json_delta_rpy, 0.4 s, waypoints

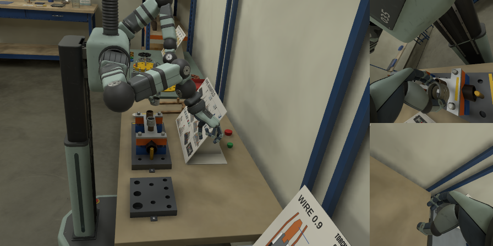R 408 -430 250, 0 0 -100, 90 -43 0, 40, tips 13 13 105, 20 66 106, 6 65 105, -9 34 55. L 251 16 204, 0 1 -100, 62 78 1, 37, tips 13 -13 105, 20 -63 105, 5 -63 105, -8 -36 48. Base. Camera 131 -1363 808, 17 87 -46, 98 -15 8

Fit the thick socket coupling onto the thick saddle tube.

{"right": {"position": {"x": 0.2, "y": 0.5, "z": 0.0}, "rotation": {"roll": -0.1, "pitch": -0.3, "yaw": -0.6}, "thumb": {"thumb_x": 0.0, "thumb_y": -0.4, "thumb_z": 0.0}, "index": {"index_x": 0.0, "index_y": -0.3, "index_z": 0.0}, "middle": {"middle_x": 0.0, "middle_y": -0.4, "middle_z": -0.1}, "ring": {"ring_x": 0.0, "ring_y": 0.1, "ring_z": -0.5}}, "left": {"position": {"x": -26.5, "y": -40.4, "z": -10.0}, "rotation": {"roll": -0.4, "pitch": 0.1, "yaw": -7.2}, "grip": 0.28, "thumb": {"thumb_x": 0.7, "thumb_y": -11.8, "thumb_z": -1.8}, "index": {"index_x": -0.8, "index_y": 6.3, "index_z": -1.0}, "middle": {"middle_x": 0.0, "middle_y": 6.1, "middle_z": -1.4}, "ring": {"ring_x": 0.0, "ring_y": 1.3, "ring_z": 1.2}}, "base": {"forward": 0.2, "left": 0.1, "turn_left": 0.0}}
